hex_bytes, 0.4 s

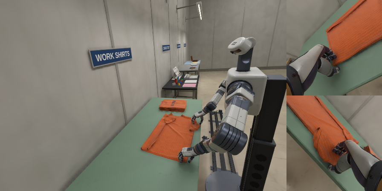R 472 772 1171, -16 99 1, -98 -16 10, 50, tips 15 14 124, 21 79 125, 4 79 125, -12 80 122, -28 81 110. L 221 774 728, -12 99 7, 87 14 -46, 34, tips 15 -22 124, 21 -72 126, 4 -71 125, -13 -72 122, -27 -73 110. Base. Camera 795, -4 33 94, 99 11 0

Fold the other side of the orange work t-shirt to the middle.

8018048348008008007A6800800800800800800800800800800800800800800800800802825800800800A52800800800800800800800800800800800800800800800800800800
